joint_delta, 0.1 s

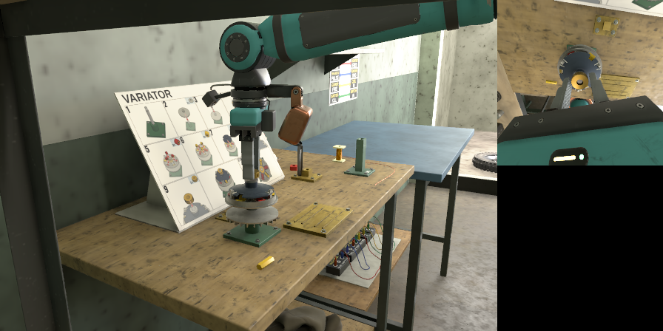R joints 19 -5 106 0 79 166, 574 -173 134, 0 0 -100, -8 -100 0, 34. Camera 455 563 344, 16 -95 -26, -99 -16 -2

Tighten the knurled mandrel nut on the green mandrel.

R500500501500500511510
